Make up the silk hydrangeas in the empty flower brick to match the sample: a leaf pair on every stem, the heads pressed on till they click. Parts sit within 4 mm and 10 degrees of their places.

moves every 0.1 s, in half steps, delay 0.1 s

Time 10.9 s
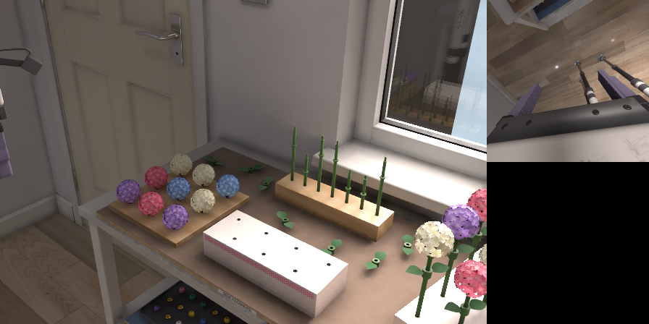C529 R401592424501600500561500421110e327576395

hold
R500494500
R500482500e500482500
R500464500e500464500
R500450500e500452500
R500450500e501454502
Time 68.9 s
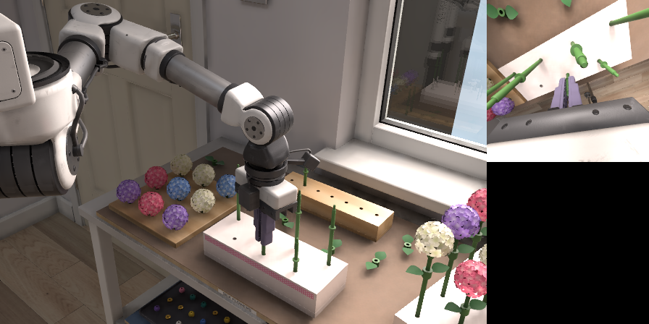C529 R508637433500600500561500421018e432556477

hold
hold
hold
hold
hold
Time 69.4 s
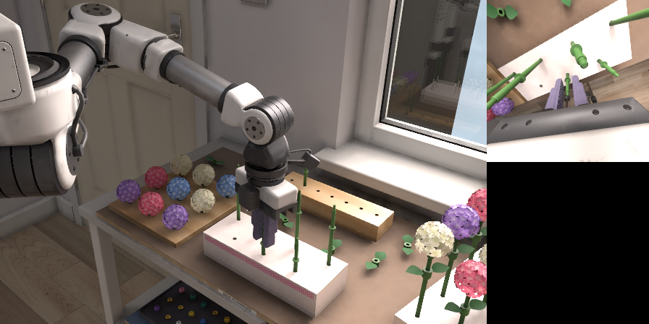C529 R508637433500600500561500421018e432556477

hold
hold
R500474500
R502446501
R504418508
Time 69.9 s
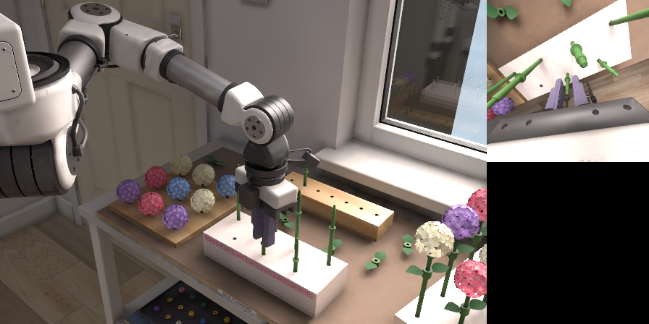C529 R508633433500600500561500421018e431553476

R507402518
R514398538
R523408557
R532440581
R539476599
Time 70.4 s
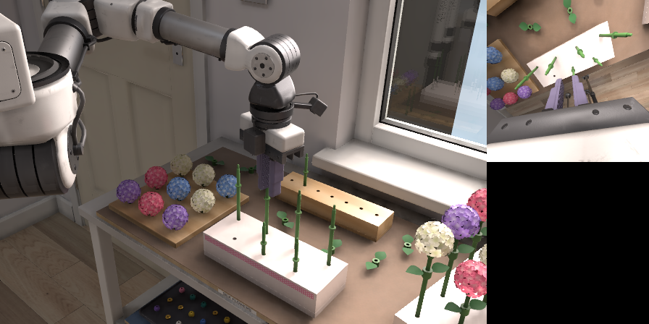C529 R512609444500600500561500420018e427544474

R541506605
R543522607
R542528608
R542530608
R542530608
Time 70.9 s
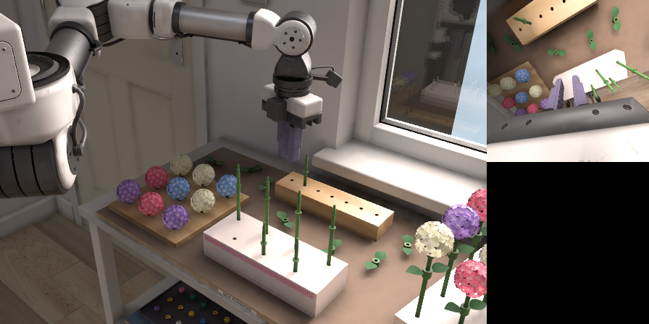C529 R522612469500600499561499421018e433550476

R541532605
R541530605
R540532600
R529538571
R516542539
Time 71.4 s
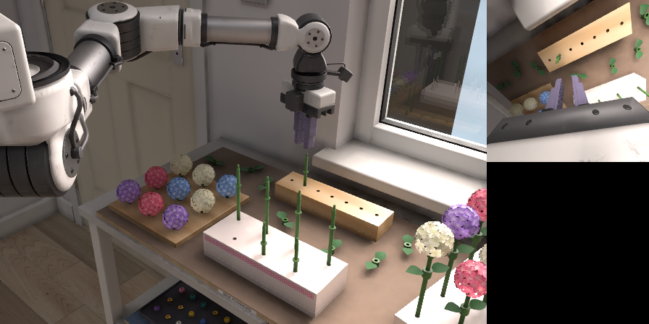C529 R532620495500600499561499421018e444558476

R505530516503500500500
hold
hold
hold
hold
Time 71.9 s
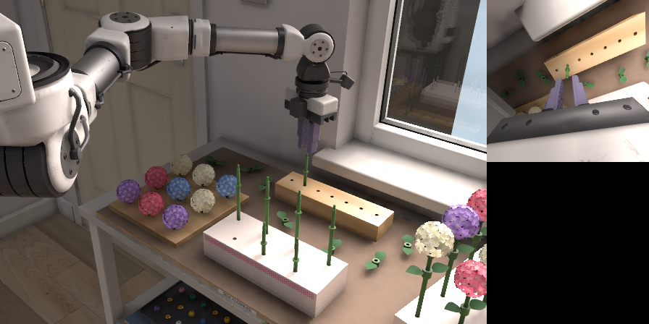C529 R533625498500600500561500421018e445560476

R500516503
R502532504
R502546504
R502550501
R498546499
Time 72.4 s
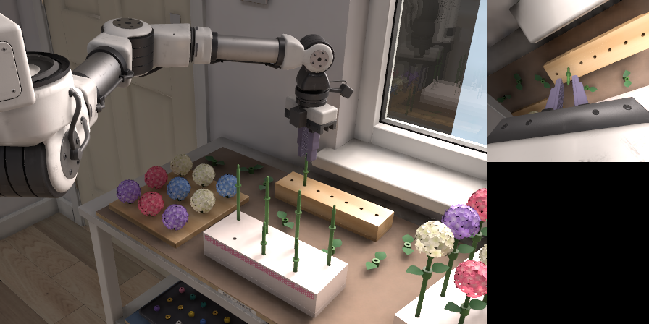C529 R533633499500600500561500421018e446564477

R498536499
R500520500
hold
R500500500
R500500500500500500482
R500500500
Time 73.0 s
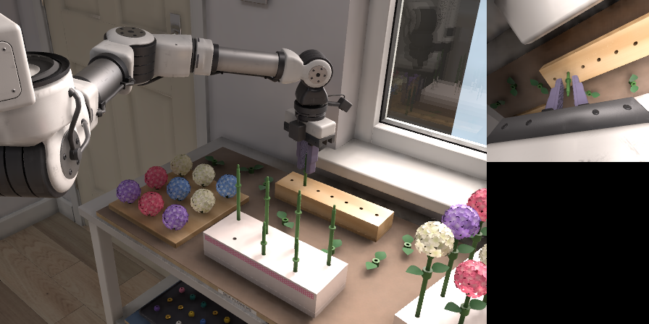C529 R533638499500600500561500421018e446567477

hold
hold
hold
hold
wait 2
R500480500
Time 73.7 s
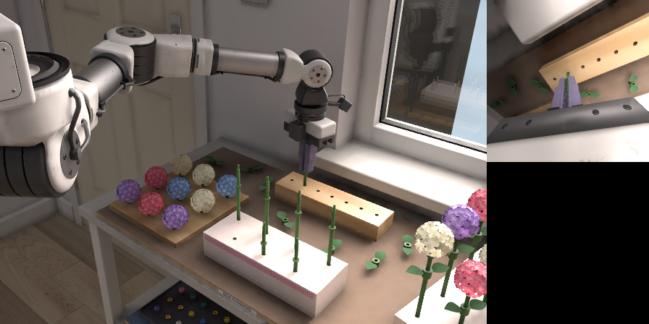C529 R533638498500600500561500421005e446567477

R500458500
R498440499
R493436492
R479442472
R464452448
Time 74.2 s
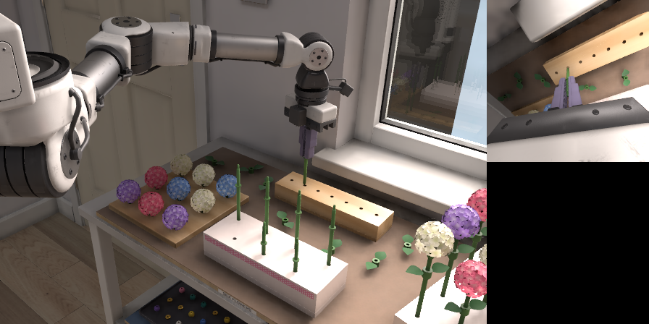C529 R532626497500600500561500421005e443559477

R449464427
R440470416
R437474411
R437476411
R437476411
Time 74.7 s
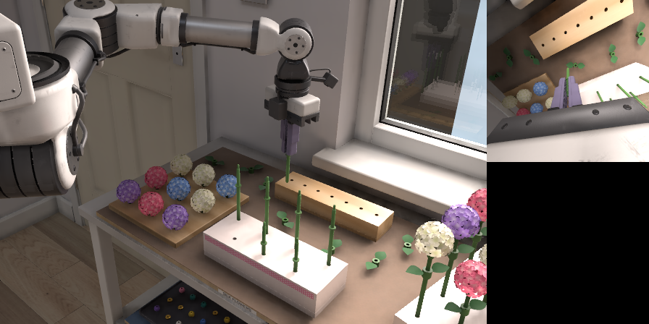C529 R518617478501600501561500421005e426552476

R435476409
R436480408
R436488408
R437500411
R442512417497500500500
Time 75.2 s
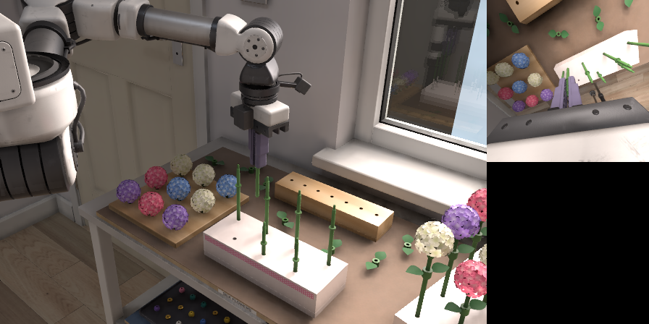C529 R500612452500600501561501421005e413546472

R460528440
R479536467
R493528490
hold
hold
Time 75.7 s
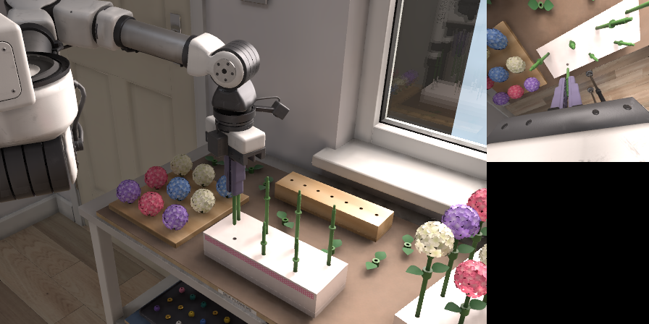C529 R495618444500600500561500421005e410549472

hold
R500500500
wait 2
R500518500
R499536502
R499540502
R499530502
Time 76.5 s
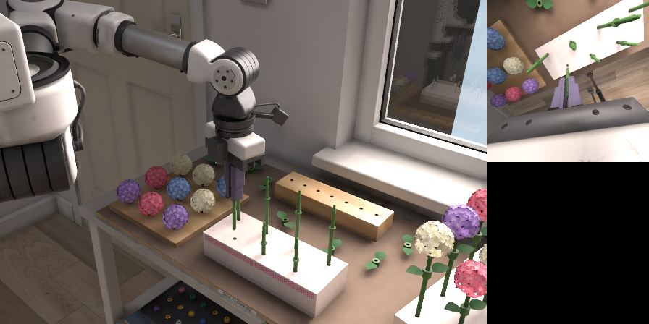C529 R494623444500600500561500421005e410551473

R500522500
R500516500
R500510500
hold
hold
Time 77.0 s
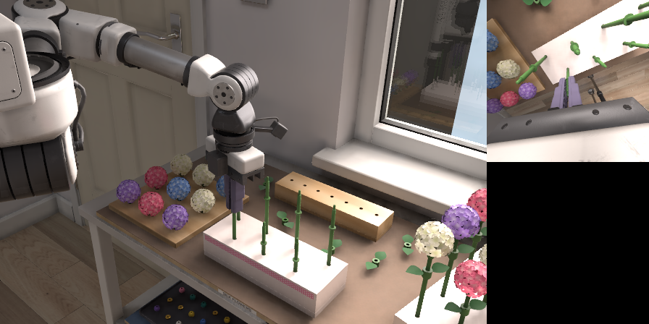C529 R494628444500600500561500421005e411553473

hold
hold
R500518500
R500536500
R500544500
R500540500500500500513
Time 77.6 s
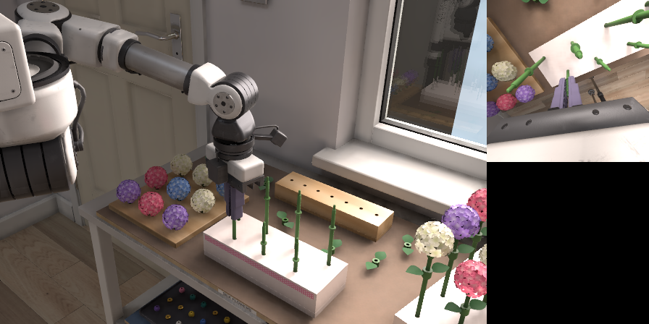C529 R494634444500600500561500421005e411556474

R500524500
hold
R500500500
hold
hold
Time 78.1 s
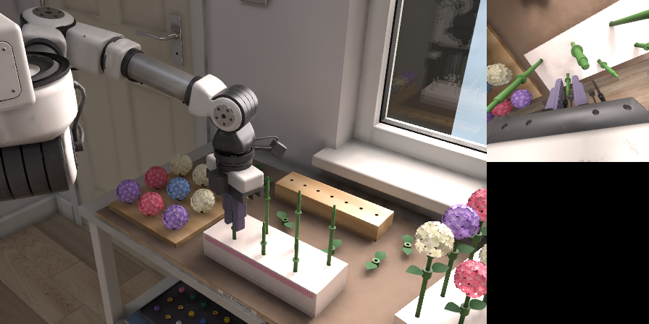C529 R494637444500600500561500421018e412558474

hold
hold
hold
hold
hold
R500478500
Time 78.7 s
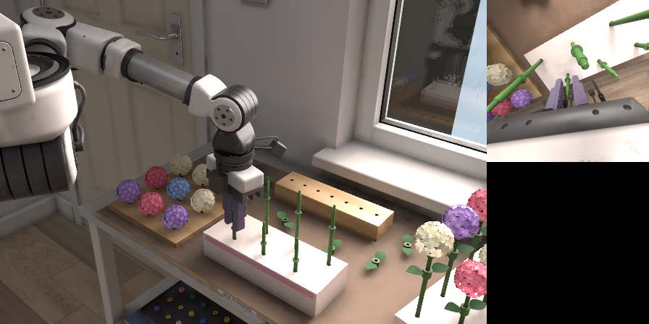C529 R494637444500600500561500421018e412558474

R500454500500500500509
R503426502500496500500
R507408508500492500500
R516400519500480500500
R526406529500464500500
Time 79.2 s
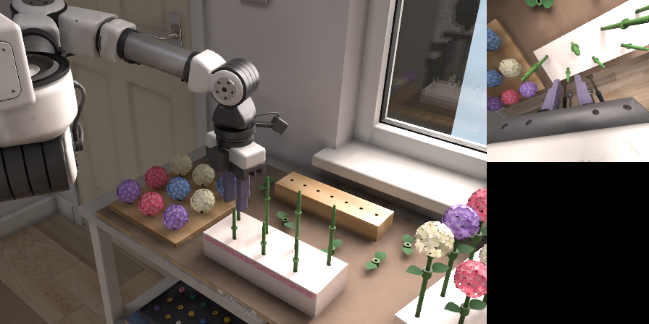C529 R495620445501600500564500423027e410548472

R538428543500448500500
R545458551500438500500
R547510555500436500500
R547554555500436500500
R545578553500438500500
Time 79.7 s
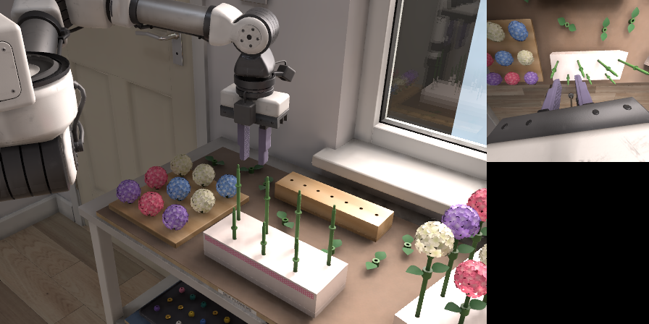C529 R505610457500600500593500462027e418543473

R546584552502438501500
R545586551503438500500
R543588549501440498500
R537590545501448498500
R531588535501458498500
